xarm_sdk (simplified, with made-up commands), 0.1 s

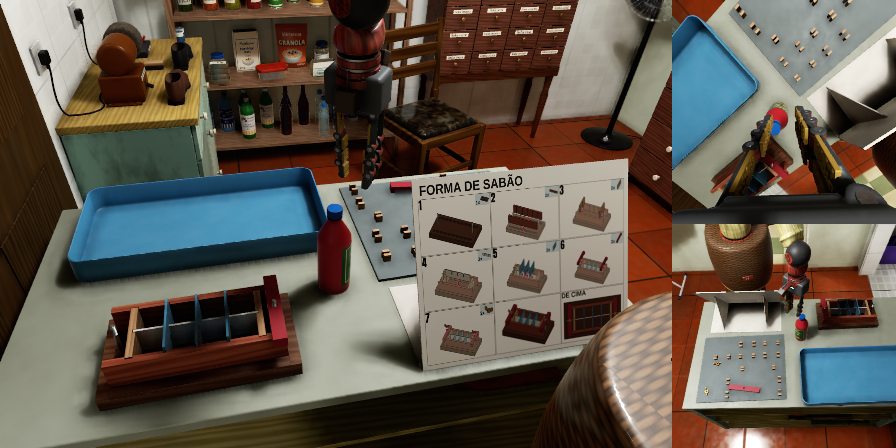R 604 156 253, 6 -6 -100, -79 -62 -1, 35. Base. Camera -14 502 678, 71 -35 -61, -44 -90 1
arm.set_servo_cartesian([604.0, 155.7, 253.3, -179.4, -5.1, -52.1])
arm.set_gripper_position(228)
base.move(0.0, 0.0, 0.0)

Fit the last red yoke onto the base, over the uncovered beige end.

arm.set_servo_cartesian([630.0, 112.8, 242.4, -179.4, -1.1, -60.6])
base.move(0.1, -0.1, 0.0)
